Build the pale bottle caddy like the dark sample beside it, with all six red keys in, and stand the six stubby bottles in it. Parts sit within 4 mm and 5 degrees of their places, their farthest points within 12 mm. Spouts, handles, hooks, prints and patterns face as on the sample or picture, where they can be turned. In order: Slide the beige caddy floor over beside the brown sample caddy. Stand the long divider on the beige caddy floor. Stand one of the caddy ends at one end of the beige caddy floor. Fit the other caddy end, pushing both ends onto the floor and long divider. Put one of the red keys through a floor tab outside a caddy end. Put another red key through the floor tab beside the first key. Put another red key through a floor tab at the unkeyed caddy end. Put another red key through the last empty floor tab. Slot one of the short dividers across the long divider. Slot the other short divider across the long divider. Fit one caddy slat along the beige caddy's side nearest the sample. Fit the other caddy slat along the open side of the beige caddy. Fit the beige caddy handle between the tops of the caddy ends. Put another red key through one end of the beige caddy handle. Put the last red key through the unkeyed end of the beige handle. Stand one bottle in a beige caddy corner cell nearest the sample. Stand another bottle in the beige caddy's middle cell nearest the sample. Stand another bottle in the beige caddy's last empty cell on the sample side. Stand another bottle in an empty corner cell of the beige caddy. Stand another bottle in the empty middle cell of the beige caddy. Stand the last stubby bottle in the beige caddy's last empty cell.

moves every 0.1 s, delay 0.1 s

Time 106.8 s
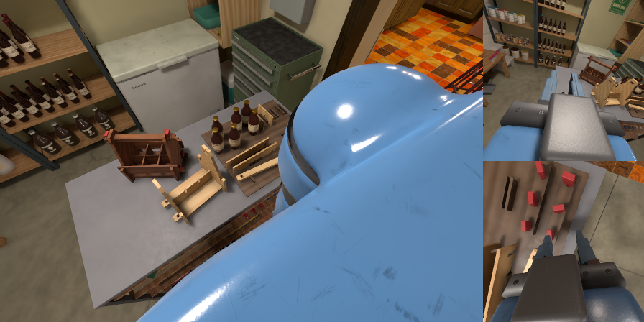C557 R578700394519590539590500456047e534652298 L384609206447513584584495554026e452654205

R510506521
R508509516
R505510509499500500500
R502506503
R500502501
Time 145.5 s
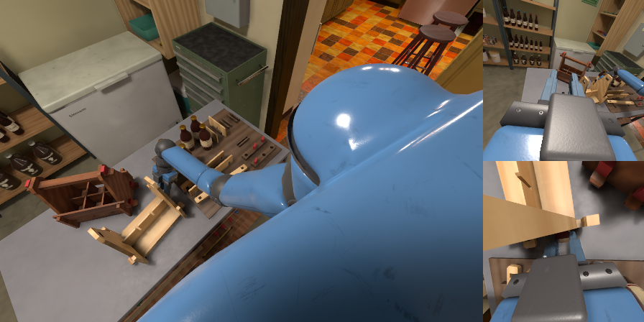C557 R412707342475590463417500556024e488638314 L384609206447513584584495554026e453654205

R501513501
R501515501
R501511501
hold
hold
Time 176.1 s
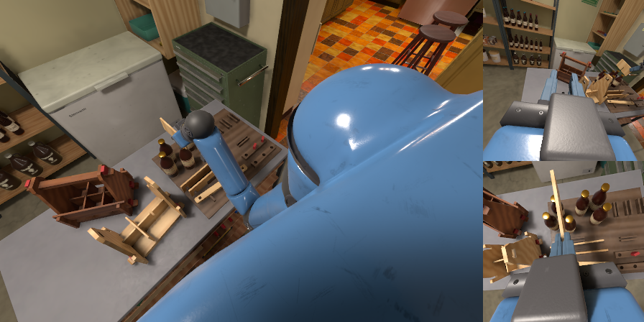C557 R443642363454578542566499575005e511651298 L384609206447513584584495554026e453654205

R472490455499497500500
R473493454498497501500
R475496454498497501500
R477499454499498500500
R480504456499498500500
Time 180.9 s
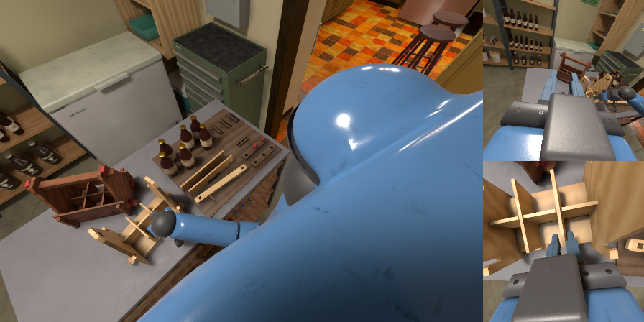C557 R419700308459587528557500582017e522653283 L384609206447513584584495554026e453654205

R511480495500501500500
R517478498498507500500
R522481503496512500513
R524485509494516499500
R524489514494517499500
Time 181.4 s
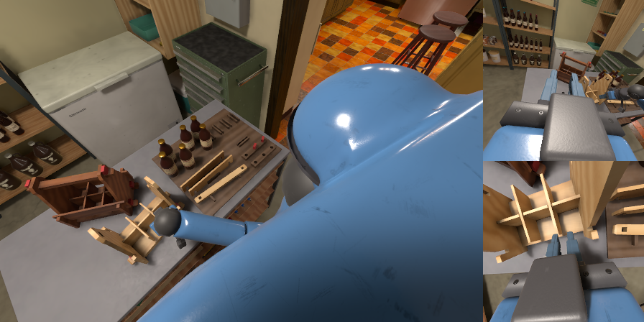C557 R427690308463588529567503575017e526654283 L384609206447513584584495554026e453654205

R523491519494518499500
R523493522494518499500
R523495524494518499500
R522496525494518499500
R520497525494518499500
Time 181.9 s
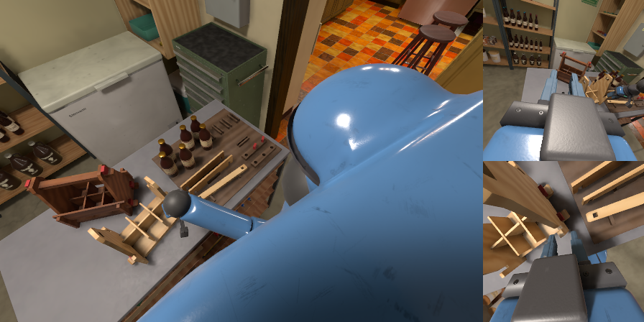C557 R440686320474592529588510547030e529653282 L384609206447513584584495554026e453654205

R517499526494518499500
R514501527494517499500
R512502528494517499500
R510503528494518499500
R509504528494518499500
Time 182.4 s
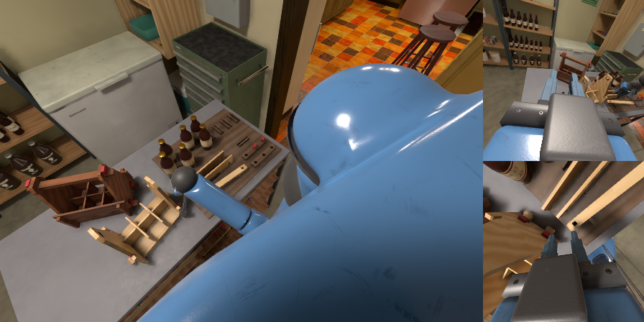C557 R448686334485596524598512513030e525653283 L384609206447513584584495554026e453654205

R509505528494518499500
R508506528494518499500
R507506528494518499500
R506507527495518499500
R505509527495517499500
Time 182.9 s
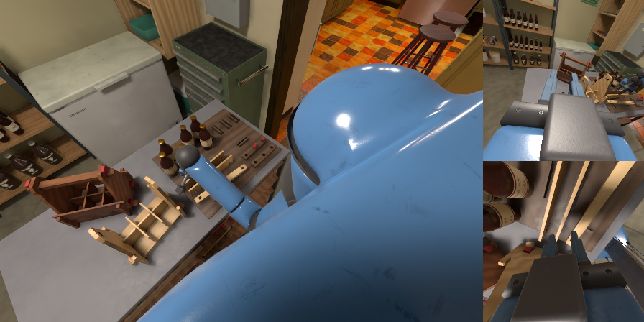C557 R453689350494599516597510477030e517653291 L384609206447513584584495554026e453654205

R505510527494517500500
R503510527494518500500
R501511526494518499500
R499512524495516499500
R498512521495515499500
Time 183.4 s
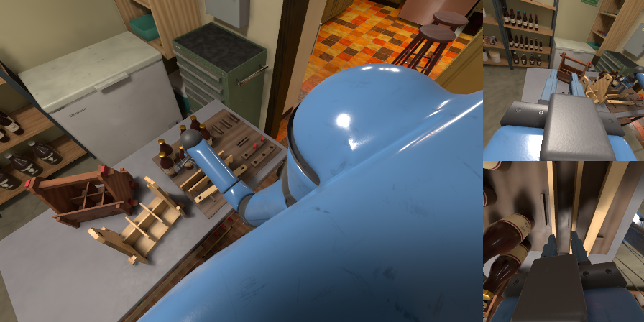C557 R454695364498600506585505448030e509649302 L384609206447513584584495554026e453654205

R497509516496511500500
R498506511498508500500
R499503505499504500500
R499500502
hold
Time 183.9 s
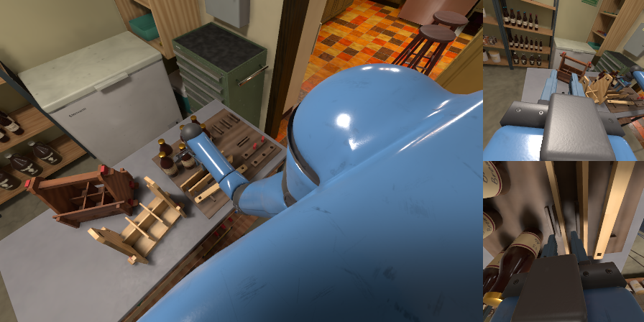C557 R453699371500600500574500433030e504646310 L384609206447513584584495554026e453654204

R500500500
hold
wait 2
R501509500
R501518499500501500500
R501521499
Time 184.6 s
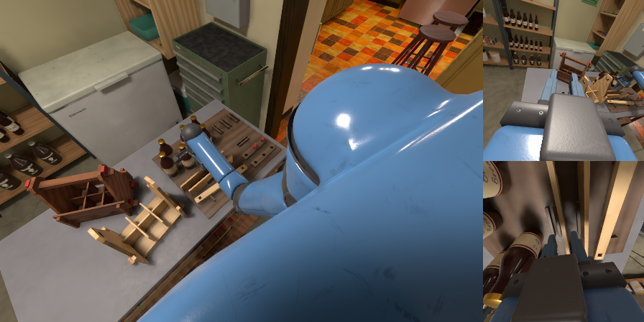C557 R453701372500600500574500433030e504646310 L384609206447513584584495554026e453653205

R500518500
R500510500
R500503500
R500500500
R500499500500500500470
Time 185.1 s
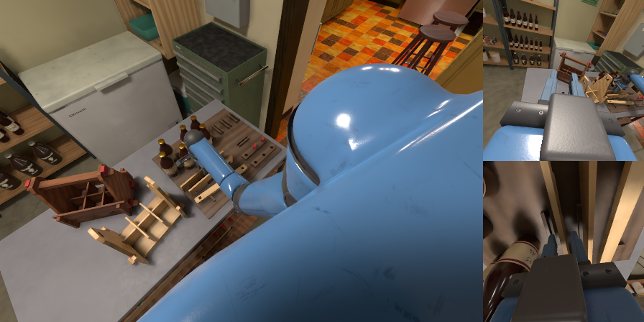C557 R453709371500600500574500432030e504646310 L384609206447513584584495554026e453653204

hold
R500500500
hold
hold
hold
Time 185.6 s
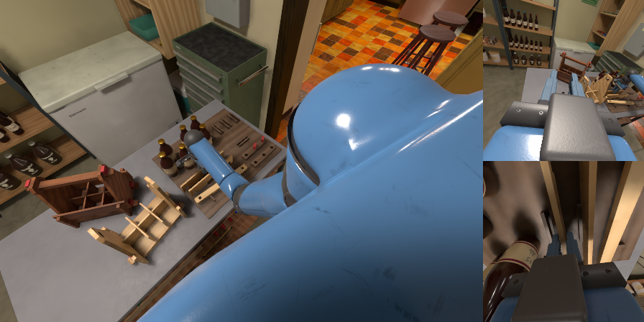C557 R453709371500600500574500432008e504646310 L384609206447513584584495554026e453654205

R500498500
R500492500
R500486500
R500484500
R501485500
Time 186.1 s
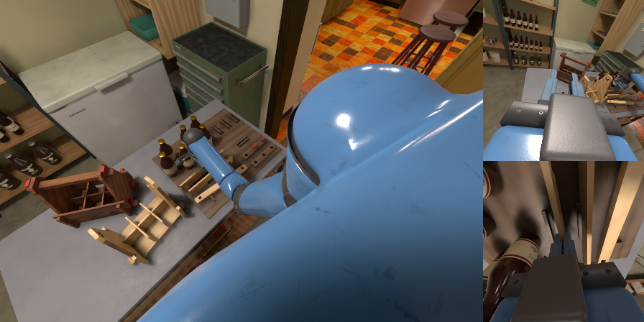C557 R453705371500600500574500432007e504646310 L384609206447513584584495554026e453654204

R500491500
R500497500
hold
hold
R496487501501500502500
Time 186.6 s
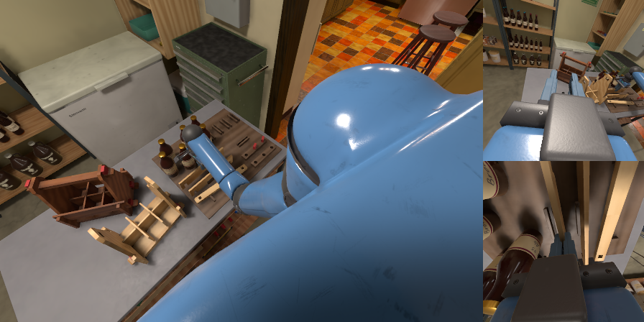C557 R453701371500600500574500432007e504646310 L384609206447513584584495554026e453654204

R490472501503500503500
R485460501504500504500
R481454501505500505500
R478452499505499506500
R475453497505499506500
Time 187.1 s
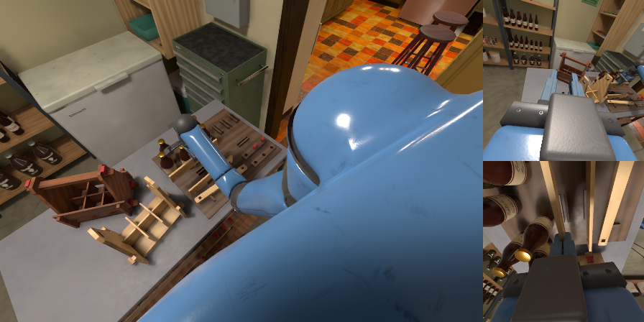C557 R446683372492599507573510433007e502645310 L384609206447513584584495554026e453653205

R472457493504499505500
R468463488503499505500
R463472481503499504500
R460480474502498503500
R458489469500498502500
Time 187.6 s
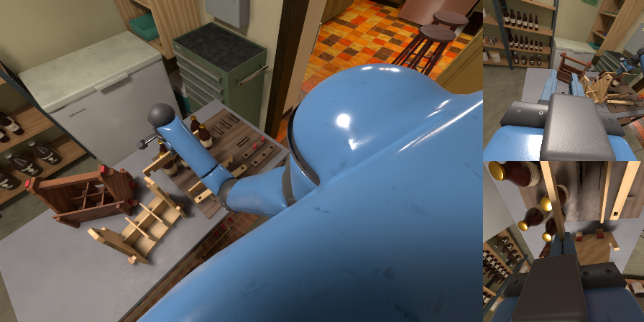C557 R428663365483598514573522436007e493642311 L384609206447513584584495554026e453653204

R459496466499497502500
R461501464499497501500
R463505463499497500500
R465508461498497498500
R468512459497497497500
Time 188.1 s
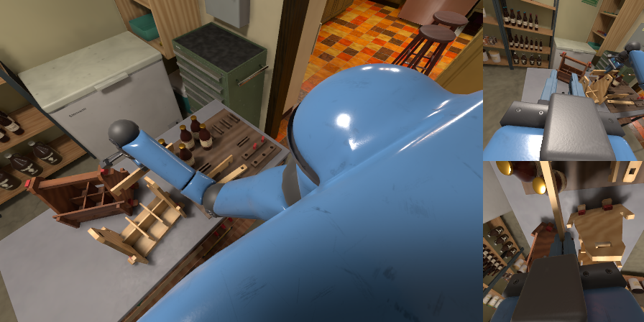C557 R406663345482598511577521439007e483638306 L384609206447513584584495554026e453654204

R470517460497497495500
R473523462496497493500
R477526466495497492500
R480526471495497493500
R485520479496498495500
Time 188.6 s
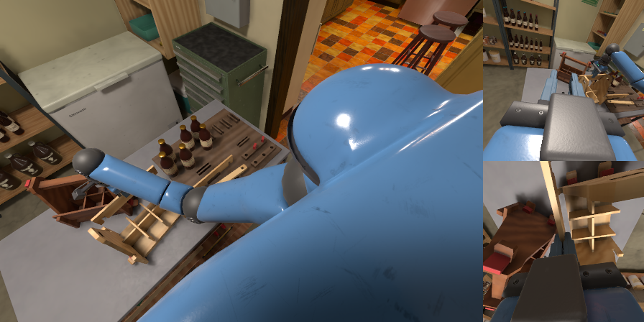C557 R391675325494600504582507443007e471632300 L384609206447513584584495554026e453654205

R491514486497499496500
R496507493
R499502497
R500500499500500500500
hold
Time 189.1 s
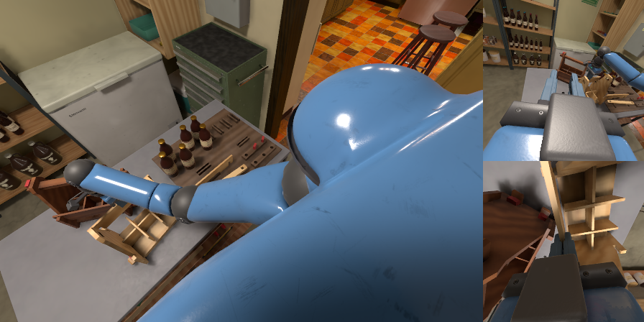C557 R387680319499600500582501443007e465627299 L384609206447513584584495554026e453654205

hold
hold
R501504501
R501509501
R501513501
R500513500
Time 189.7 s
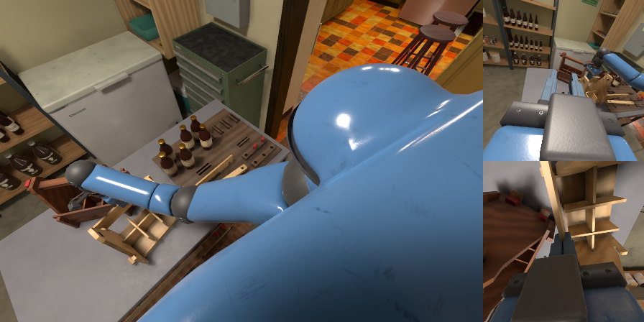C557 R387682319500600500583500443007e465627299 L384609206447513584584495554026e453654205

R500512500
R501510499
R502509499
R502508498
R501510499
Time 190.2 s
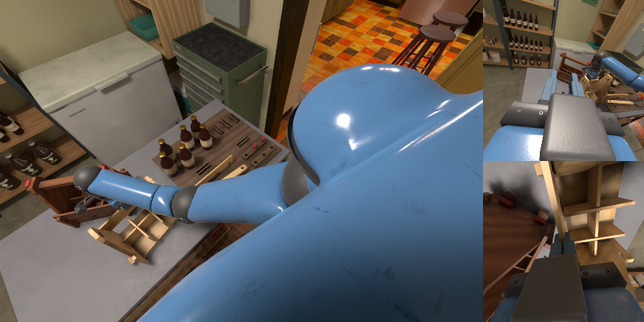C557 R388689319500600500583500443007e465627299 L384609206447513584584495554026e453654204

R501514500
R500516500
R500515500
R500509500500500500500
hold
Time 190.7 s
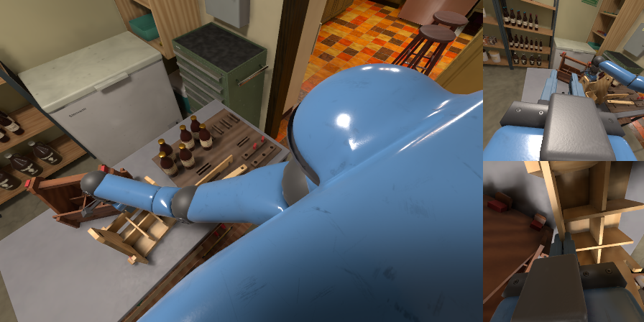C557 R388697319500600500582500443007e465627299 L384609206447513584584495554026e453654204

hold
hold
R500500500
R500499500500500500515
hold
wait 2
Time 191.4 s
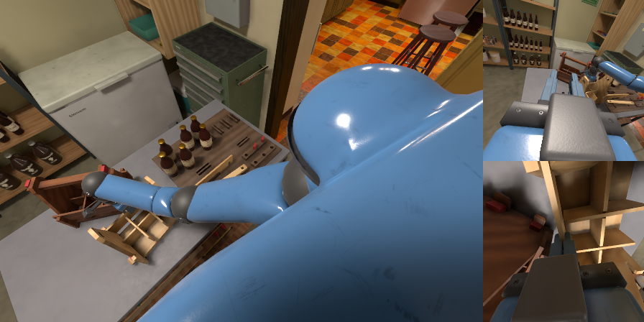C557 R388697319500600500583500443007e465627299 L384609206447513584584495554026e453653204

hold
hold
R500498500
R500488500
R501477501
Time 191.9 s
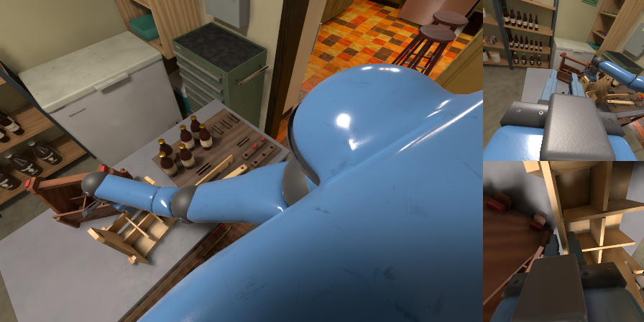C557 R388697319500600500583500443022e465627299 L384609206447513584584495554026e453654205

R503471506500500501500
R505468513499501503508
R509466521499502505500
R513466529499503506500
R516469533498503507500
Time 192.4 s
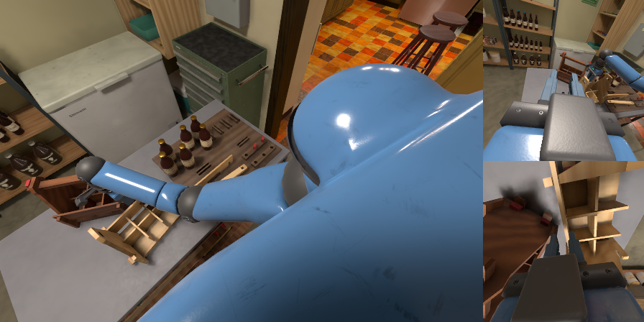C557 R390681325495600500582504442022e469630301 L384609206447513584584495554026e453654205

R518473534497503507500
R521480535496503506500
R523488536496503505500
R526499533495503504500
R529510528494503502500
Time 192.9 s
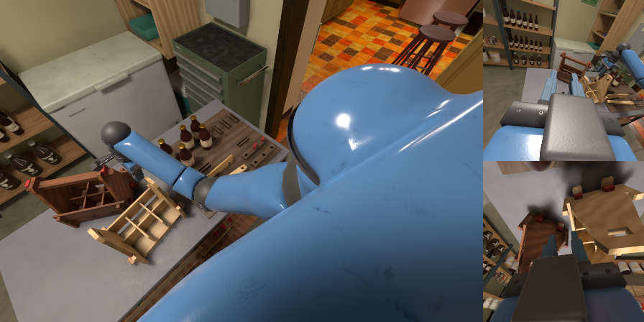C557 R401668343482598494577510437030e478634310 L384609206447513584584495554026e453654205

R533520523494503501500
R534526518495503500500
R531529513495502499500
R526527510495502498500
R520522507497502498500
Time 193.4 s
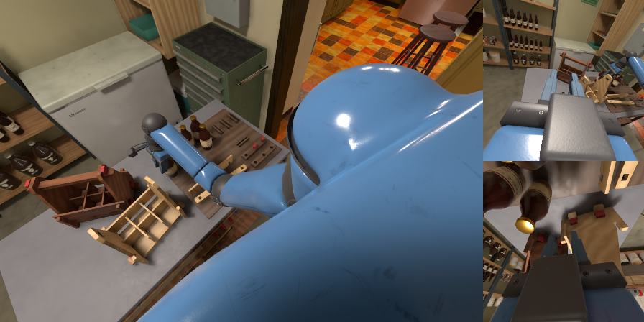C557 R418679355480597484574505432030e489639314 L384609206447513584584495554026e452654204

R514516504498501498500
R507508502
R503502501
hold
hold
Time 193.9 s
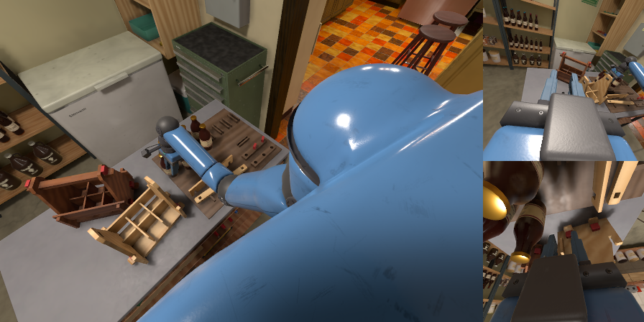C557 R424686358482596481572500431030e493640315 L384609206447513584584495554026e453653204

B500499500
B497495500
B492488500
B486479500
B481471500
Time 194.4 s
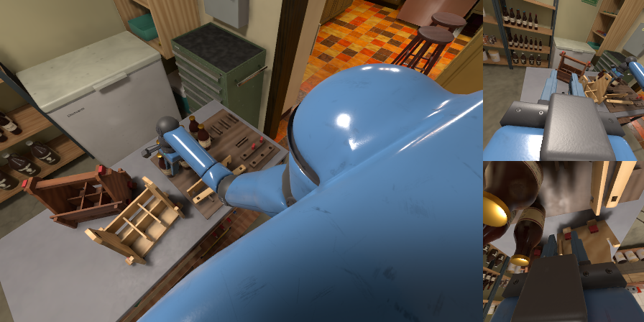C557 R425687358483597481572500431030e494640315 L385610206447513584584495554026e453653205

B478466500
B476463500
B475462500
B476463500
B479467500
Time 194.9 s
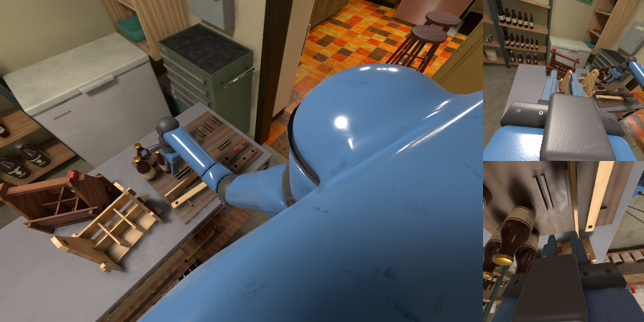C557 R424686358482596481572500431030e489640314 L384609206447513584584495554026e449653204

B482472500
B486478500
R498500499 B491486500
hold
hold
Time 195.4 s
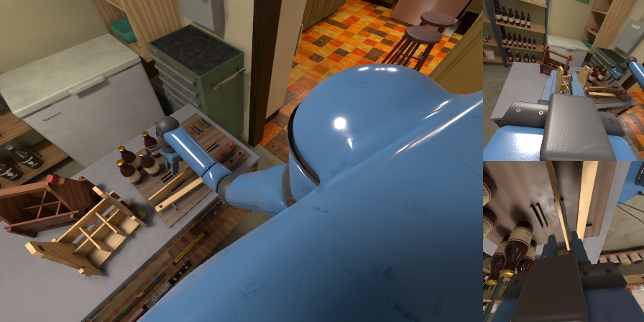C557 R424686357482596481572500431030e491640314 L384608206447513584584496554026e451654204

hold
hold
hold
hold
hold
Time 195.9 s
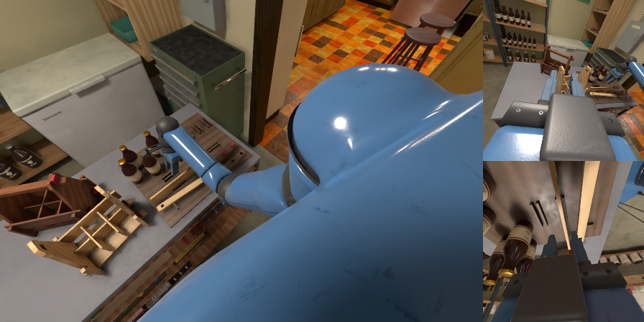C557 R425686358482597481572500431030e494640315 L385609206447513584584495554026e453654205

hold
hold
hold
R498508499
R499516500
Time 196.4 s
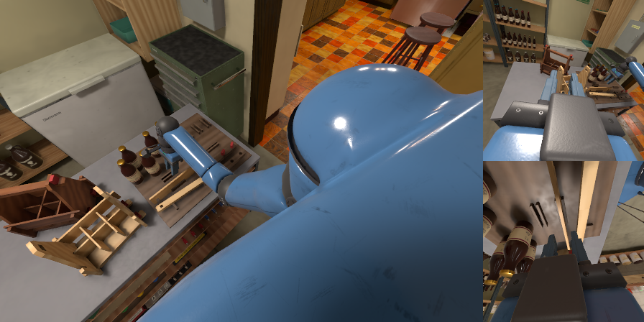C557 R424687358482597481572500431030e493640315 L384609206447513584584495554026e453654205

R500521500
R500522500
R499519499
R498513499
R499507500
